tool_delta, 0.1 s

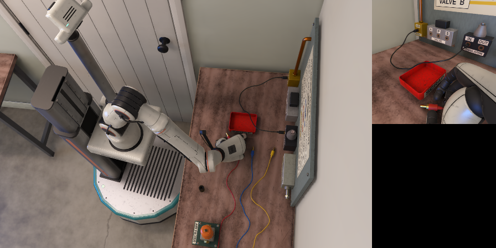R 5 1737 654, -11 86 50, 98 0 22, 12, tips 24 43 155, 25 90 156, 9 62 105, -14 57 94, -30 56 84. Base. Camera 1739, -11 92 39, 99 11 0

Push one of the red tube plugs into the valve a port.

R500500500500500500499t500503500i500497500m500501500r500500500l500500500 B500500500
